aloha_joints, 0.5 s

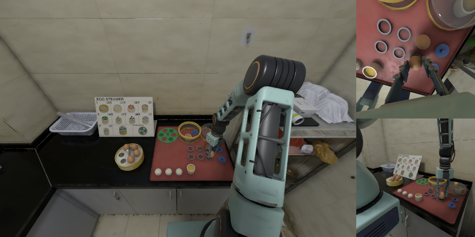R joints 20 43 11 111 -16 28 -32, 477 -88 62, -1 0 -100, 56 -83 0, 42. Torso joints 384. Base. Camera 5 133 763, 75 -2 -66, -2 -100 0
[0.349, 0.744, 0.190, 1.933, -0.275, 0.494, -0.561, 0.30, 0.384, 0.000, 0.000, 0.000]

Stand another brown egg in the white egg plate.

[0.254, 0.609, 0.244, 1.981, -0.250, 0.590, -0.511, 0.27, 0.384, 0.000, 0.000, 0.000]
